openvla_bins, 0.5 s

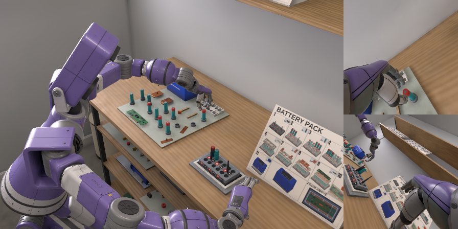R 255 282 1247, 54 24 80, 13 -97 20, 96, tips 15 -12 123, 21 106 124, 4 106 125, -13 107 122. L 156 -38 1815, 3 82 57, -80 36 -47, 24, tips 15 -27 124, 23 -66 125, 6 -66 126, -10 -40 66. Base. Camera 1105, -3 -82 -57

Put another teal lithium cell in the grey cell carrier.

128 128 128 128 128 128 255 128 128 128 128 128 128 128 128 128 128 128 128 129 138 134 128 129 126 28 128 127 127 128 134 128 128 131 127 128 128 128 128 128 128
